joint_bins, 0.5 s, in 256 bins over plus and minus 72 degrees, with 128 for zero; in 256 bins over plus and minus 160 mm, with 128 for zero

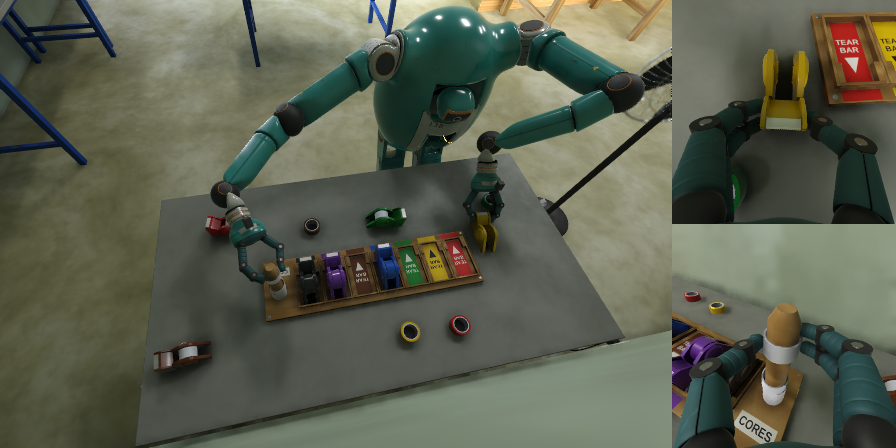R joints 32 70 -1 42 137 -59 -3, 575 -635 164, 89 38 -25, 42 -89 18, 38, tips 0 -31 146, 12 23 147, -12 25 147. L joints 109 35 -114 124 -146 72 37, 454 39 39, 68 -7 -73, -11 -99 0, 38, tips 0 28 145, 12 -28 146, -12 -28 146. Torso joints 474. Base. Camera 872 -544 879, -49 12 -87, 18 98 3

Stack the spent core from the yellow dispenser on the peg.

136 124 119 117 118 126 127 86 128 124 128 128 132 128 128 133 129 128 128 128 128 128 128 128 48 128 128 128 128 128 128 128 128 128 128 128 128 128
